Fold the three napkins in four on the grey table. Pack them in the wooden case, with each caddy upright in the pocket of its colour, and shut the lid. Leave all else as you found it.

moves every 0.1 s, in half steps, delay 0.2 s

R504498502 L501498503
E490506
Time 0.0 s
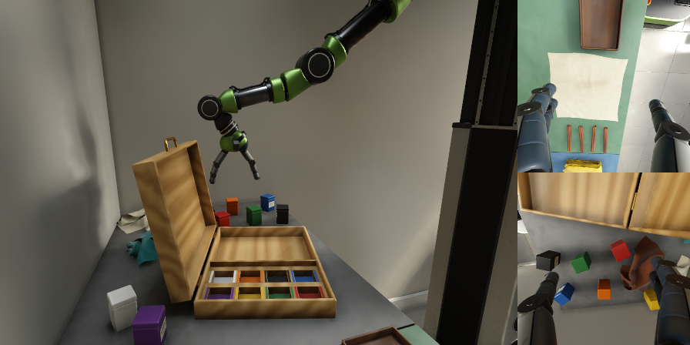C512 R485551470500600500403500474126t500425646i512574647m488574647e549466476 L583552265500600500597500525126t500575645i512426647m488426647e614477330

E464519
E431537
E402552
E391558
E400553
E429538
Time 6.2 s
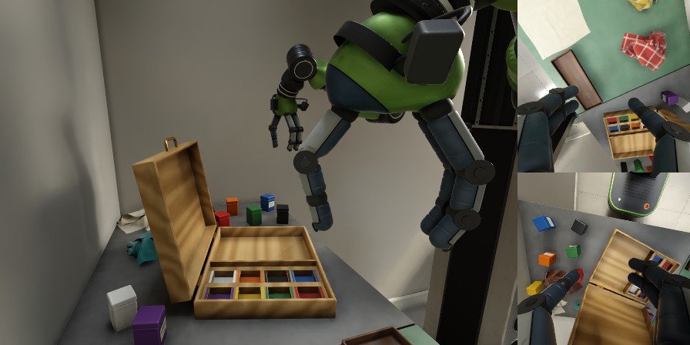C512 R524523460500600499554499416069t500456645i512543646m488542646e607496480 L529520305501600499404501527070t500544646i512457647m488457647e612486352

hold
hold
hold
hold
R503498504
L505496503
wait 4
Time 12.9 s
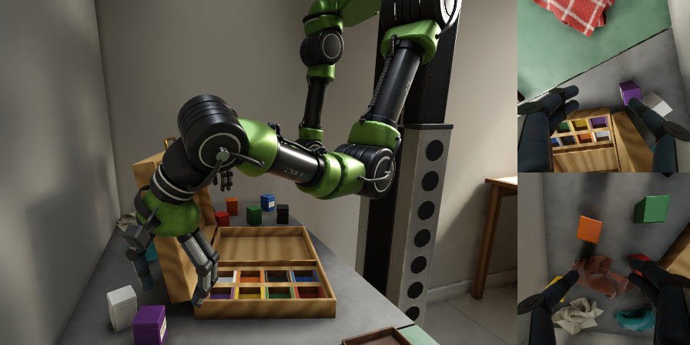C512 R469564495500600500554500416070t500456645i512543646m488542646e552537515 L473561341500600500403500525070t500544646i512457647m488457647e557528387

L443530548500470500500t500495500i500504500m500504500
L444538550500466502500t500498500
L449548543498462502500t500496500i500503500m500503500
L459558535498462502500t500501500i500501500m500501500
L472570525498472502500t500501500
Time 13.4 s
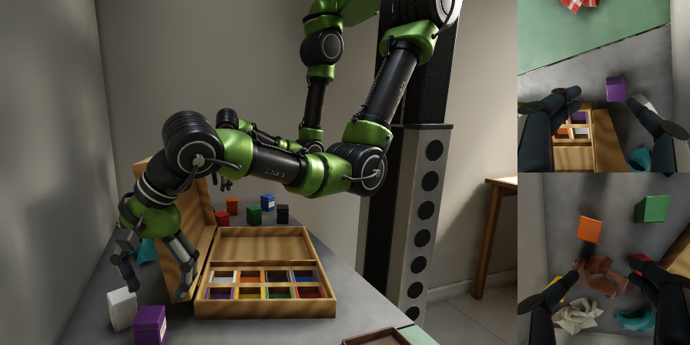C512 R469564495500600500554500416070t500456645i512543646m488542646e552537515 L464566348501600500401501510063t500540646i512460646m488460646e554527390

L483576517
L490570510
L495558505
L498536502
hold
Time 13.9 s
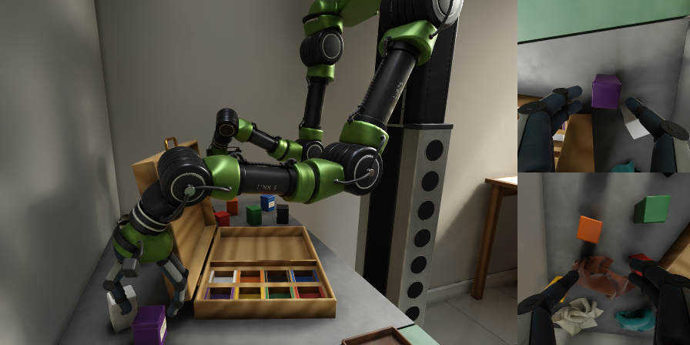C512 R469564495500600500554500416070t500456645i512543646m488542646e553537515 L458580353500600500400500493062t500540646i512462646m488462646e553528393

hold
hold
hold
Lt500496500i500504500m500504500
Lt500495500i500505500m500505500
Lt500495500i500505500m500505500
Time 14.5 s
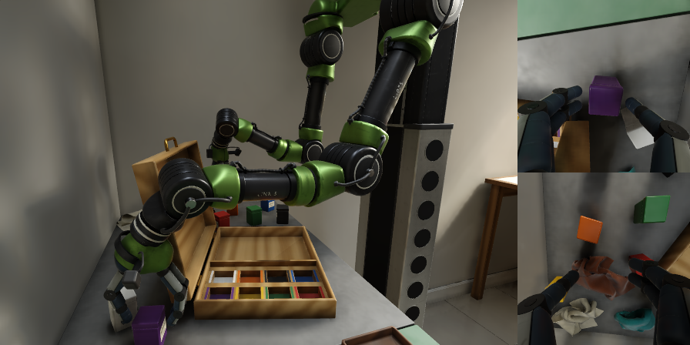C512 R469564495500600500554500416070t500456645i512543646m488542646e553537515 L458583353500600500400500493062t500540646i512462646m488462646e553528394

Lt500495500i500505500m500505500
Lt500495500i500505500m500505500
Lt500495500i500505500m500505500
Lt500495500i500505500m500505500
Lt500495500i500505500m500505500
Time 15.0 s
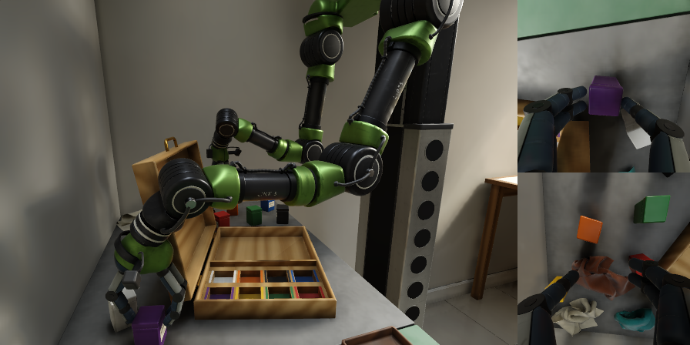C512 R469564495500600500554500416070t500456645i512543646m488542646e553537515 L458583353500600500400500493047t500533646i512469647m488469647e553528393

Lt500498500i500505500m500505500
Lt500497499i500502499m500502499
Lt500493498i500504499m500504499
Lt500488497i500507498m500507498
Li500508498m500508498
Lt500489497i500509498m500509498
hold
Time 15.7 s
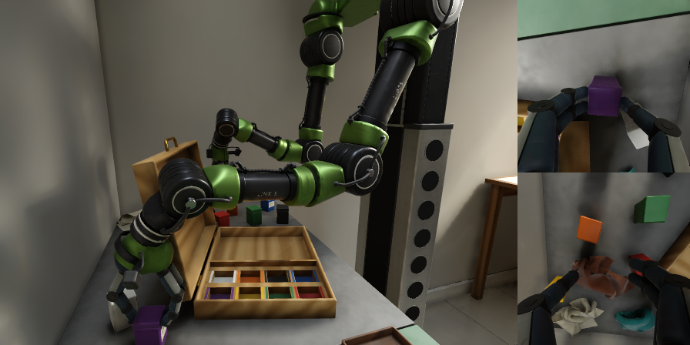C512 R469564495500600500554500416070t500456645i512543646m488542646e553537515 L458583353500600500400500493040t500529645i512472647m488472647e553528393

hold
L502482500
L504464497
L505438493
L509420492
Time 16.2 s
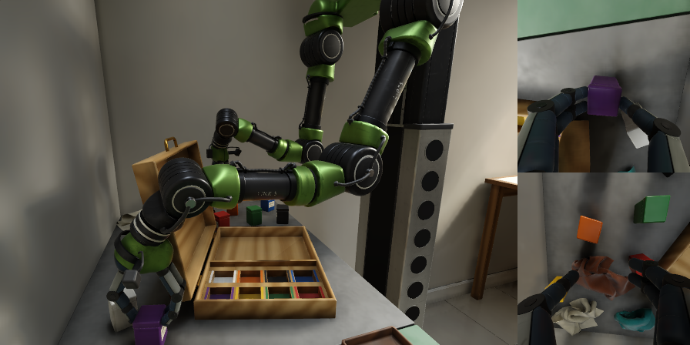C512 R469564495500600500554500416070t500456645i512543646m488542646e553537515 L458583353500600500400500493039t500528645i512472646m488472646e553528393

L525416492
L548426496
L571446502
L589464509
L598480518
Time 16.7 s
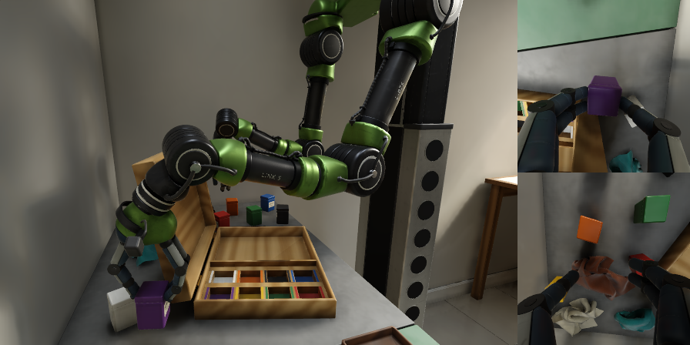C512 R469564495500600500554500416070t500456645i512543646m488542646e553537515 L461570352499600500400499493039t500528645i512472646m488472646e554528393

L600488526
L587496546502502498500
L572500565502506498500
L551504585
L536510593500508498500
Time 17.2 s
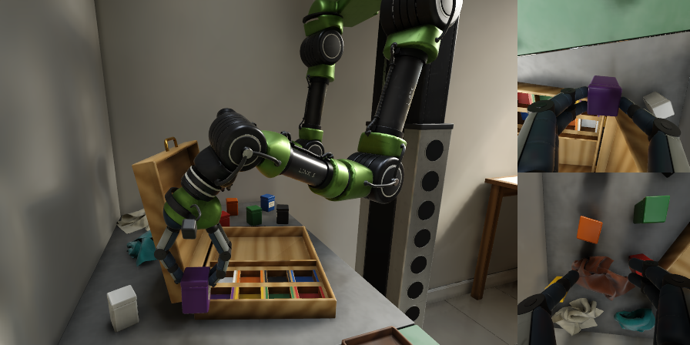C512 R469564495500600500554500416070t500456645i512543646m488542646e552537515 L479565356499600500400499493039t500528645i512472646m488472646e567534399

L518522594500506500500
L505534586500506500500
L495542566
L491544544
L494532523
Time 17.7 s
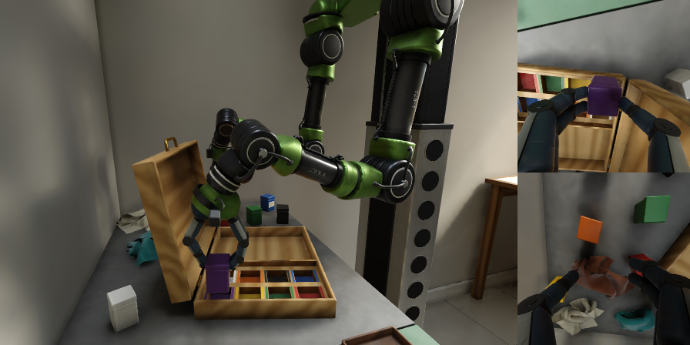C512 R469564495500600500554500416070t500456645i512543646m488542646e552537515 L485568372500600500400500498039t500528645i512472646m488472646e578537407

hold
L501506504
hold
hold
hold
